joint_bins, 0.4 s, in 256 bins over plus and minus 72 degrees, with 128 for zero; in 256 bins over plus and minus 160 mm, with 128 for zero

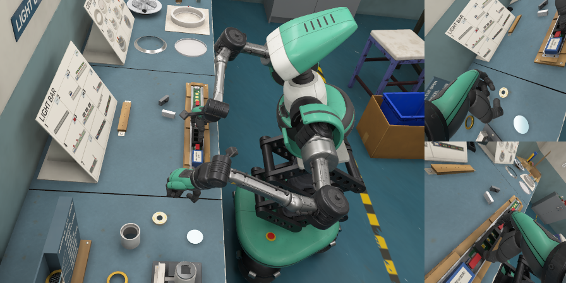R joints 130 -9 -100 80 -83 115 -25, 478 79 836, -1 -1 -100, 31 -95 0, 45, tips 16 6 125, 16 89 126, 6 44 74, -10 40 66, -21 39 60. L joints 129 89 -87 95 109 -79 -27, 524 443 919, -1 0 -100, -83 56 1, 11, tips 17 -29 106, 18 -65 108, 7 -44 74, -10 -40 66, -21 -39 59. Torso joints 91. Base. Camera 569 1169 1852, -10 -71 -69, -99 2 12

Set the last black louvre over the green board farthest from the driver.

126 128 128 127 127 128 127 121 127 128 128 127 126 127 128 128 128 128 128 128 128 128 128 127 128 127 127 128 129 127 27 128 128 128 128 128 128 128 128 128 128 128 128 128 128 128 130 128 128 128
